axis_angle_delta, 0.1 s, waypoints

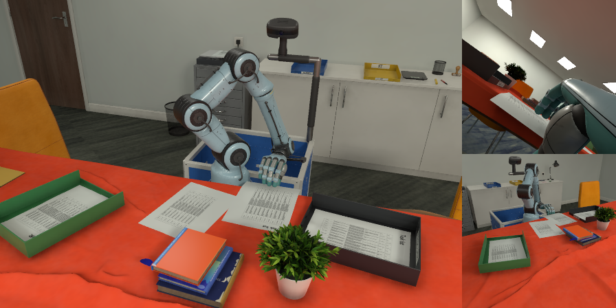R 325 196 -5, 78 -2 -63, 63 1 78, 80, tips 18 -4 148, 25 93 149, 5 94 149, -15 93 145, -33 96 130. Camera 1535 404 730, -86 -27 -44, -30 95 1

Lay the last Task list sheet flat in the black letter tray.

position: 0.2 0.1 0.0; rotation: 0.60 -0.79 -0.12 2.2; gripper: 7.3; thumb: 0.0 0.6 0.0; index: 0.0 -0.3 0.0; middle: 0.0 -0.4 0.0; ring: 0.0 -0.4 0.0; little: 0.0 -0.4 0.0
